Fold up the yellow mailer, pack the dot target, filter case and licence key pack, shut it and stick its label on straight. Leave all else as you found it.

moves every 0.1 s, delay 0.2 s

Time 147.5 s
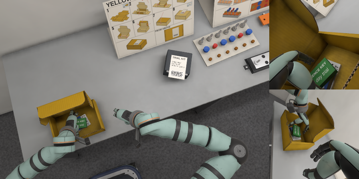C574 R487732285495600503415495552030t513518605i517561605m504561605e579692251 L433754282500600500515500401081t512511603i518412605m503410605e378730216

L487473476499500498500e484493494
R496497497500501500500 L481481468498499495500e476497485
R490495495500503499500 L474487462497499492500
R482493493500505499500 L468491461496498489500
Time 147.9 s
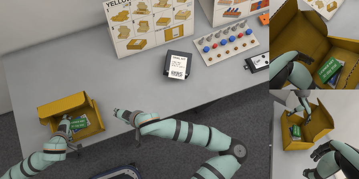C574 R486731285495600502415495552030t513518605i517561605m504561605e579692251 L428743273504600500516499401081t512511603i518412605m503410605e371728213

R475490492500507499500 L463493466495498485500
R468488489500510499500 L462495477494498481500e472505455
R461485487499512500500 L464495492493497478500e482506462
R455483485499514500500 L466495505492496475500e491505473
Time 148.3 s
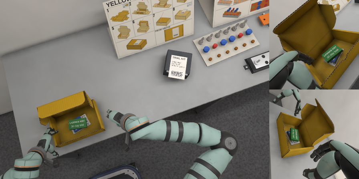C574 R476728281497600502421496562030t513518605i517561605m504561605e569695260 L413740259526596493517489402081t512511603i518412605m503410605e357730195

R450482484499516499500 L467495515492496472500e497506484
R445480482499518499500 L469497523491495469500e504506497
R441478481499519499500 L471499532491495467500e510505511
R438476480499520499500 L475500544491494466500e516502527
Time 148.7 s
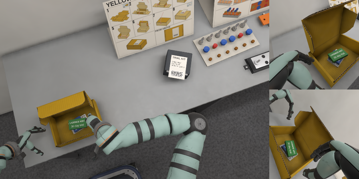C574 R454721275499600501438499579030t513518605i517561605m504561605e540689275 L400738265564575484513468406081t512511603i518412605m503410605e355732187

R436476479499520499500 L480502556490494464500e523495545
R451481484499516500500 L489502548492495472500
R479490492 L498501522497497488500
R499496497500502502500 L504499504
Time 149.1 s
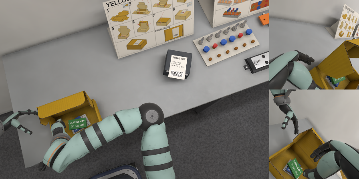C574 R427712267502600499463502593030t513518605i517561605m504561605e505671275 L391737287593531482499451413081t512511603i518412605m503410605e363730203

R504497498 L505498499500499501500
hold
hold
hold
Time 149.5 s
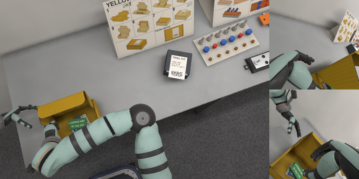C574 R427711267500600499464501593030t513518605i517561605m504561605e504670275 L392737288594529483499451413081t512511603i518412605m503410605e363730203

hold
R502499500 L502498500
R503499500
hold
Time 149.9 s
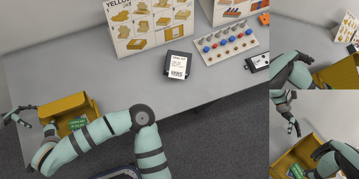C574 R426712267500600499464501593030t513518605i517561605m504561605e504671275 L392738288594529483499451413081t512511603i518412605m503410605e363730204

hold
hold
hold
hold
L502498499
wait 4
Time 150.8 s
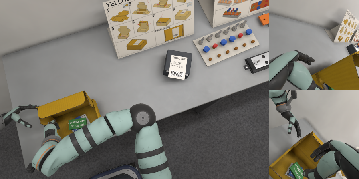C574 R427712267500600499464501593030t513518605i517561605m504561605e504671275 L392737288594529483499451413081t512511603i518412605m503410605e364730204

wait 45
R497484511498500499500
R492472525496500498500
R488478533496500499500
R486490540496500499500e491515500
R482504551495500499500e483526499 L505500501
